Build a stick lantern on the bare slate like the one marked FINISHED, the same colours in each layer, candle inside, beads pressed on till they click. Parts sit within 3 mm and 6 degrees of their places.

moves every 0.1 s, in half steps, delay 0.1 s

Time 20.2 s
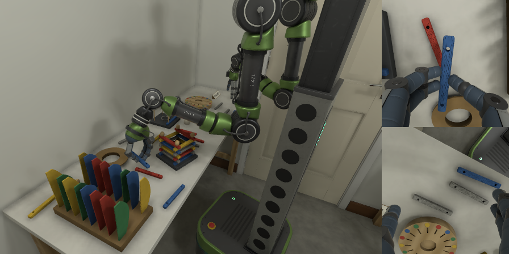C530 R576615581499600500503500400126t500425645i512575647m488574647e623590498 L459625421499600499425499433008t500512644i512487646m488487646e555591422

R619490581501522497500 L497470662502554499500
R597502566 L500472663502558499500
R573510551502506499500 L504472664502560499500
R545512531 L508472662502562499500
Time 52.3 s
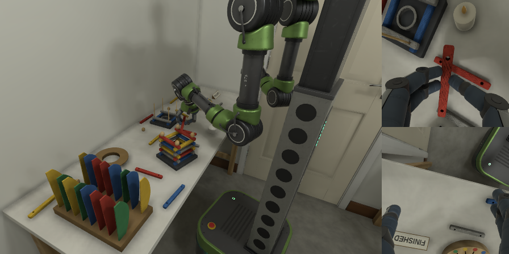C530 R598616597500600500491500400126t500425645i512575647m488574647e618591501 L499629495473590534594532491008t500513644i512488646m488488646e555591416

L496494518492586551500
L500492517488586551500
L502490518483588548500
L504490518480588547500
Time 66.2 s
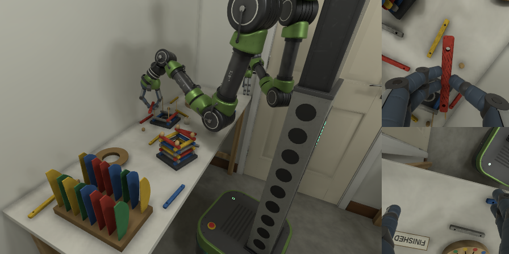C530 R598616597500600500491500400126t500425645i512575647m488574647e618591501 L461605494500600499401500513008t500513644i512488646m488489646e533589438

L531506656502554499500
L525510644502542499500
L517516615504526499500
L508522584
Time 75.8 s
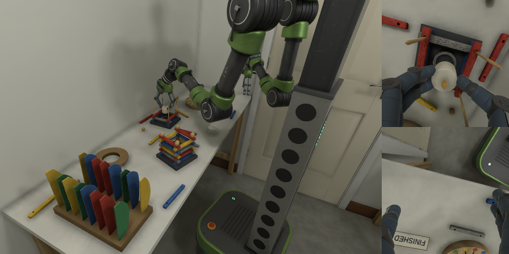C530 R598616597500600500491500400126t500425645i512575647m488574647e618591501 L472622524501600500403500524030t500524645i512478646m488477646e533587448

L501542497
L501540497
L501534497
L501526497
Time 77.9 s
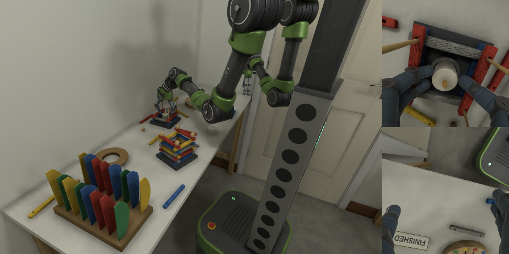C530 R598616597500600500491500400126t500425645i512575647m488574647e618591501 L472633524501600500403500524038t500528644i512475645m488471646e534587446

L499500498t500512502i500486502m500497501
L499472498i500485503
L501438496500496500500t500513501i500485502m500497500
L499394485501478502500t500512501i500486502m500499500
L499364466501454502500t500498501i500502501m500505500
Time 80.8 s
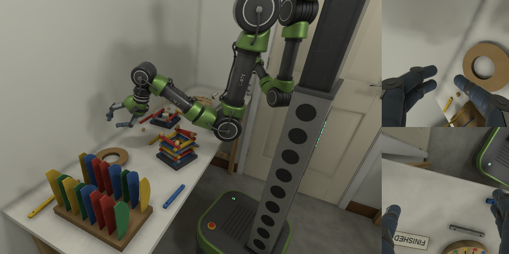C530 R598616597500600500491500400126t500425645i512575647m488574647e618591501 L432600435423563507564577507024t500521646i512480647m488481647e540591424

L461496444576414469500
L457496439573414462500
L450494430569414455500
L445494422563414449500
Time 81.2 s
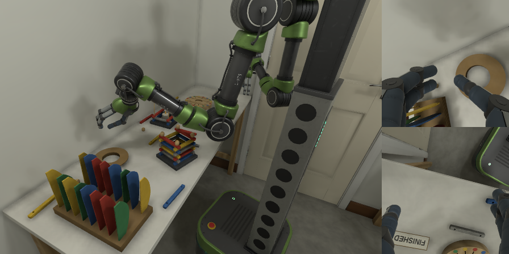C530 R598616597500600500491500400126t500425645i512575647m488574647e618591501 L426600426432573500556552565024t500521646i512480647m488481647e530590422

L435494410554414441500
L427496400545414434500
L419496389531418426500
L414498382521418421500
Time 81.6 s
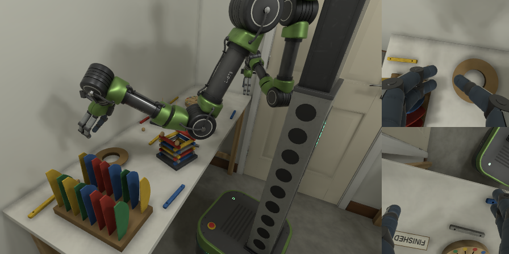C530 R598616597500600500491500400126t500425645i512575647m488574647e618591501 L417600413458591499526513596024t500521646i512480647m488481647e511584414

L415498377517414433500
L419502378511404452500
L427512375508394474500
L431526376502388489500
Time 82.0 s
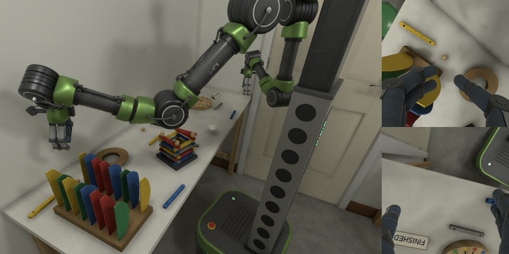C530 R598616596500600500491500400126t500425645i512575647m488574647e618591501 L403600394496600500481499598024t500521646i512480647m488481647e488567403

L441556381499386498500
L450590394498386501500
L467628425496396501500
L482650453497410503500
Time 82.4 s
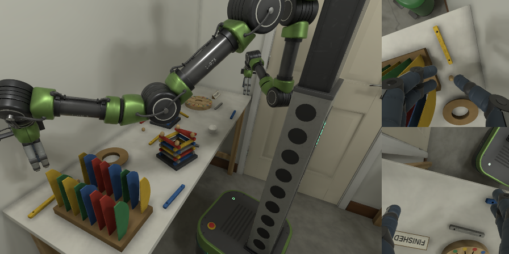C530 R598616596500600500491500400126t500425645i512575647m488574647e618591501 L393607375502600501428500569024t500521646i512480647m488481647e483560396

L495644480497438503500
L502620493
L506580500
hold
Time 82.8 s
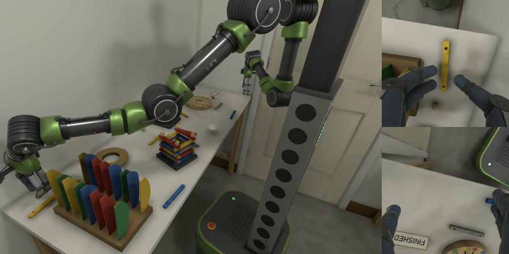C530 R598616596500600500491500400126t500425645i512575647m488574647e618591501 L390629369501600502407501536024t500521646i512480647m488481647e484561396

L504516501
hold
hold
hold
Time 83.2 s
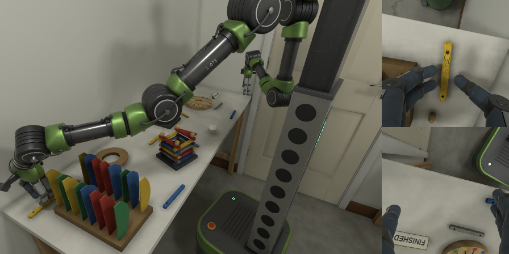C530 R598616596500600500491500400126t500425645i512575647m488574647e618591501 L390635369501600501406500534024t500521646i512480647m488481647e484561396

hold
hold
L503496501
L503496503
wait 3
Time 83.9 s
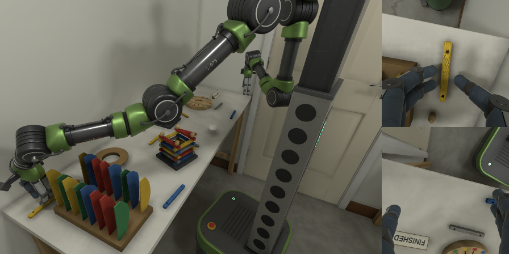C530 R598616596500600500491500400126t500425645i512575647m488574647e618591501 L390635369500600501406500534024t500521646i512480647m488481647e485562396

L505506509498500501500
L507516514
L508526516
L506530513
L505532507
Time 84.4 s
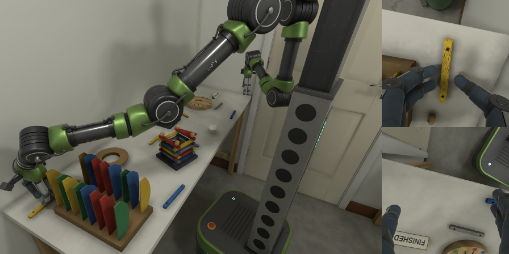C530 R598616596500600500491500400126t500425645i512575647m488574647e618591501 L391637371500600500406500534024t500521646i512480647m488481647e485563397

L503528503t500496500i500505500m500505500
L503518501t500495500i500506500
Lt500495500i500506500m500506500
Lt500495500i500506500m500506500
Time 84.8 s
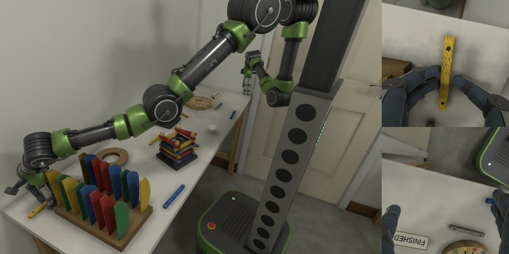C530 R598616596500600500491500400126t500425645i512575647m488574647e618591501 L391642372501600500406501534018t500518646i512483647m488484647e485562397

Lt500495500i500506500m500506500
L504498501t500499500i500507500m500501500
Lt500492497i500507497m500506497
Lt500484492i500512494m500512494
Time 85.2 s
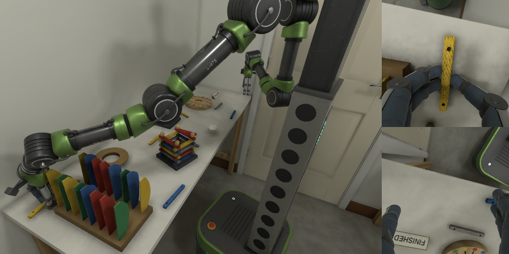C530 R598616596500600500491500400126t500425645i512575647m488574647e618591501 L391642372500600500406500534011t500515646i512487648m488487648e484562397

L503496501t500478489i500516492m500517492
L502472499
L503444501i500517492
L503406501
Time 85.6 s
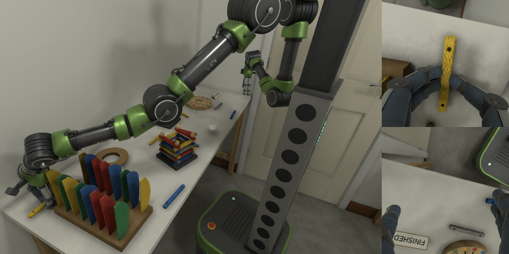C530 R598616596500600500491500400126t500425645i512575647m488574647e618591501 L391642372501600500406500534008t500513645i512488647m488488647e485563397

L506382511500504500500
L514368533500514500500
L526372563500522500500
L542390596500532500500
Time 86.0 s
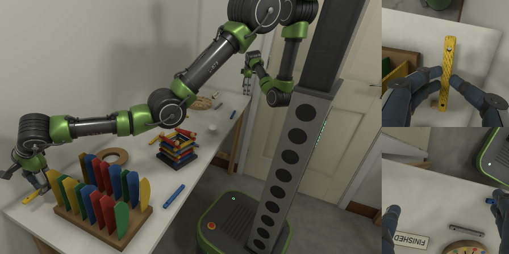C530 R598616596500600500491500400126t500425645i512575647m488574647e618591501 L392623374500600500407500538008t500513645i512488647m488488647e489568400

L555412621500538500500
L565436638499542498500
L572454646499546498500
L577472649501550497500
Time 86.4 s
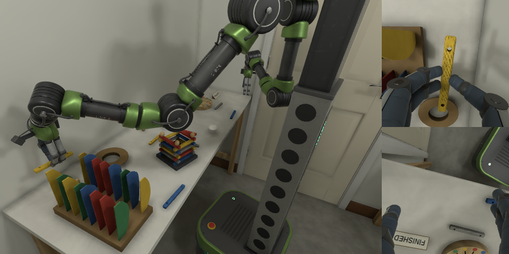C530 R598616596500600500491500400126t500425645i512575647m488574647e618591501 L398610390499600499415500553008t500513645i512488647m488488647e494573406

L581482648502554499500
L585492646502556499500
L587498647502558499500
L589504647501560497500
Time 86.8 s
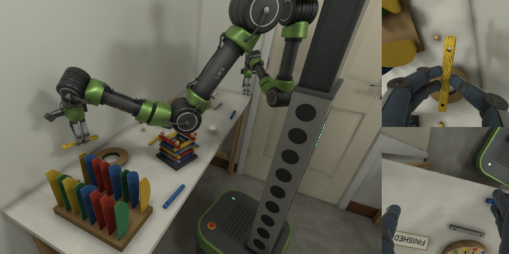C530 R598616596500600500491500400126t500425645i512575647m488574647e618591501 L412606416499600499436500577008t500513645i512488647m488488647e505581417

L589506647501562497500
L589508645502562499500
L589510645502560499500
L589510645502560499500
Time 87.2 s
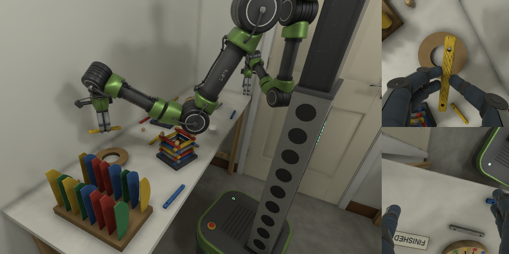C530 R598616597500600500491500400126t500425645i512575647m488574647e618591501 L424607436500600499461501592008t500513645i512488647m488488647e511584422

L591508644502560499500
L589506645502558499500
L586504644502556499500
L585502646501552497500
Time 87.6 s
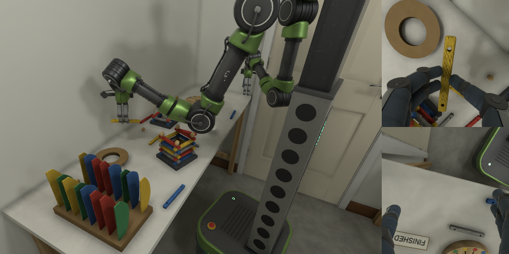C530 R598616597500600500491500400126t500425645i512575647m488574647e618591501 L438609459499600499492501600008t500513645i512488647m488488647e518586428

L583498647501550497500
L579494648502546499500
L577492647502542499500
L572490640502536499500
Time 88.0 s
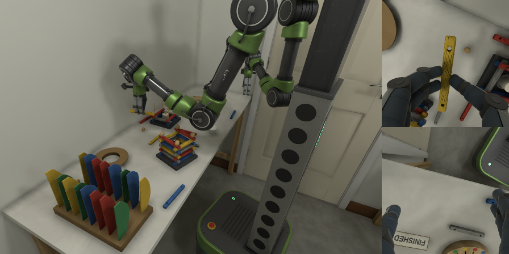C530 R598616597500600500491500400126t500425645i512575647m488574647e618591501 L451609483500600499520501598008t500513645i512488647m488488647e521587435

L564492628500530500500
L551498605500522500500
L538506578
L523508547502506499500
